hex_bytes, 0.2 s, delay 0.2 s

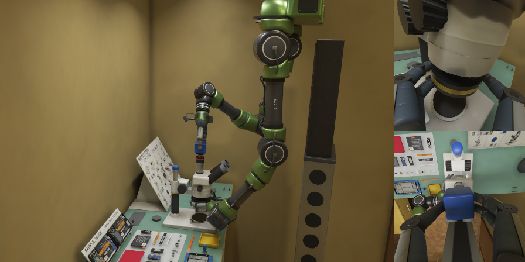R 28 444 1578, -2 100 1, 10 -1 99, 44, tips 0 -31 145, 12 30 146, -12 30 146. L 43 708 1573, -53 16 83, 83 -10 54, 71, tips 0 46 145, 12 -52 146, -12 -32 145. Base. Camera 1591, 1 23 97, 100 -3 0

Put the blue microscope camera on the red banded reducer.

8087FD833800800800C4D8008008008008008008008008008008008008008008008E5800800800800800800800800800800800800
